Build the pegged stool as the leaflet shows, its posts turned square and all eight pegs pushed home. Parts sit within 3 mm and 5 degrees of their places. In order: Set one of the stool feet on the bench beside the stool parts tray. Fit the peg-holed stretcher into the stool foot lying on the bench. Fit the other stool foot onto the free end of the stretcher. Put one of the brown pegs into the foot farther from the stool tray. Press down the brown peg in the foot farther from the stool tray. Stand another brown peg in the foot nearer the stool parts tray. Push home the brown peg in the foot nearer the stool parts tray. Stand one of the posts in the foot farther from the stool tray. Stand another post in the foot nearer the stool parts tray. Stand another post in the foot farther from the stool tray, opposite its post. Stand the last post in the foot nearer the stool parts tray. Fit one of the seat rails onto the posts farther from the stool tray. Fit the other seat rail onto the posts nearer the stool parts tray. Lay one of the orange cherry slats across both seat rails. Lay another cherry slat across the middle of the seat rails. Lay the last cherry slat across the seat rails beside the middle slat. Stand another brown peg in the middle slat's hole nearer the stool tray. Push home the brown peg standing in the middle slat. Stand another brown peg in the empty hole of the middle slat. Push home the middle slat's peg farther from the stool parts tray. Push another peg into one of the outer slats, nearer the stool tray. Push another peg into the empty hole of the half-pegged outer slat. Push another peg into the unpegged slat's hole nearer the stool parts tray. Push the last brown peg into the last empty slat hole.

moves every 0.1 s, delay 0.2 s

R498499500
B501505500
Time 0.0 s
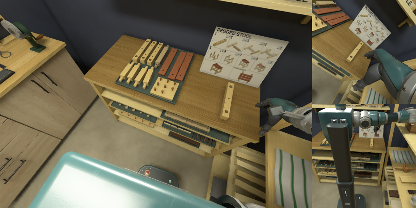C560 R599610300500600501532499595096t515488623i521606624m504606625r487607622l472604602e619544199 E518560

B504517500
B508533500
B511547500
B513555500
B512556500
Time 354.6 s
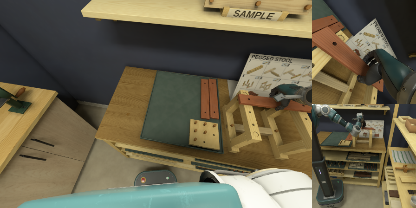C559 R638625327524597497516499599051t515514624i521580625m504580626r487575621l473575610e608600227 E496559

R498494501501500499500t500498500r500504500
R497484503501501499500i500501500m501500500l500503500
R494477509504504498500t500497500m500500499r500503500l500506500
R489476519507509496500t500499500
R483480527509512494500r500502500
R481482532510514493500
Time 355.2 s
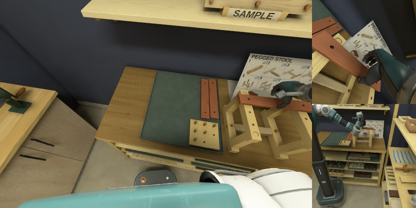C559 R638620329525597499518497598055t515512625i521582625m505582626r487580621l472580610e608599229 E496559

R481485533511514493500
R481486532511514494500
R480490530510515495500
R479495527509516496500
R477502524508517498500t500501500
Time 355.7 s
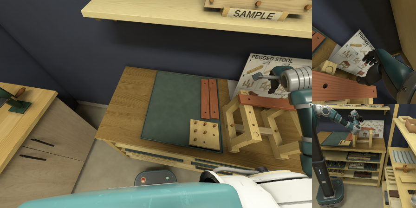C559 R630612344536593507539478590056t515511624i521582625m504582625r487582621l472584610e608601241 E496559

R476507521508518500500
R475512518507518502500
R475516516506518503500
R476520513505518504500
R476522511504518505500
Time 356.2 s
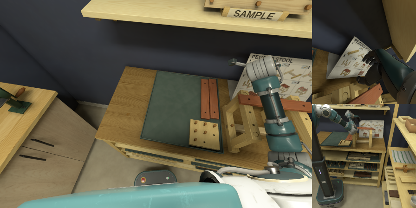C559 R620613357540591508563466570055t515512624i521582625m504582625r487582621l472584610e598608258 E496559

R475524509504517506500
R475526508503517506500e471510522
R476528507503517507500
R477528506503517507500
R476530505503517508500
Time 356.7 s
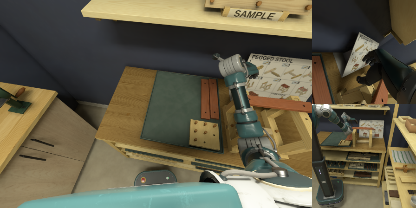C559 R608625363534594503584469545055t515512624i521582625m504582625r487582621l472584610e583616271 E496559

R476530504503517508500
R476530504503517508500
R477530504503517508500
R477530504503517509500
R477530504503517509500
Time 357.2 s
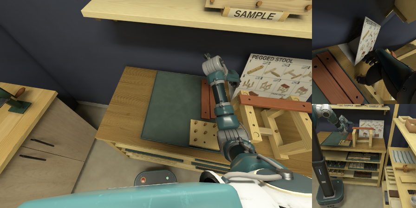C559 R596640366521598500596480517055t515512624i521582625m504582625r487582621l472584610e568620280 E496559

R477531503503517508500
R478532503503516507500
R483530502502512506500
R489526501502507504500
R495518499501503502500
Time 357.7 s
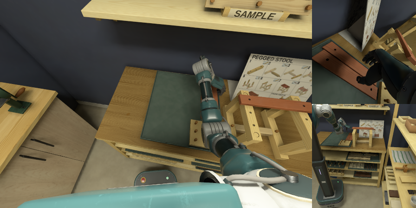C559 R584657368506600500599494487055t515512624i521582625m504582625r487582621l472584610e554619287 E496559

hold
R499501499
hold
hold
hold
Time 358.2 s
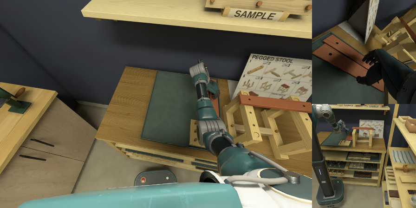C559 R581665369503600501598498480055t515512624i521582625m504582625r487582621l472584610e551619288 E496559

R500500499500500502500
R500501499501501505500
R500503499501501508500
R500503499501500509500
R500504499500500509500
R500504499500500508500
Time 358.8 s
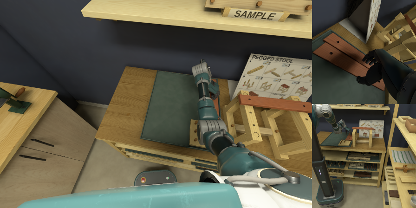C559 R581666369495600502598505480055t515512624i521582625m504582625r487582621l472584610e551619288 E496559

R499506499500501507500
R499508499501500505500
R499509499500500503500
R499508498500500501500
R499504499
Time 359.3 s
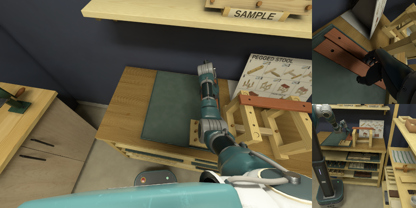C559 R581669369483598503596517480055t515512624i521582625m504582625r487582621l472584610e552618289 E496559

hold
hold
R497502499m500500501
R494502500
R491502500
R489501500i500501500
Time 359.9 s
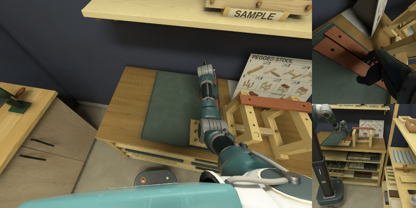C559 R581671369483598503596518480055t515512624i521581625m504582625r487582621l472584610e552618289 E496559

R489498500e500499502
R491495500
R495490500500500499500
R498487499499500496500i500499500m500498500
R499488498499500493500m500499500
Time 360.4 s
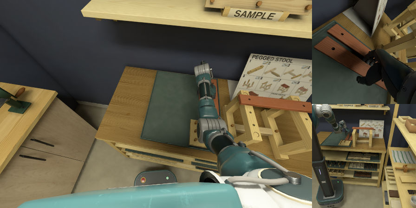C559 R577670370483598503596517480056t515512624i521583625m504583626r487582621l472584610e551618289 E496559

R499491498499500492500
R498494499498500491500
R499494500498500491500
R499495499498500492500
R499496498499500494500
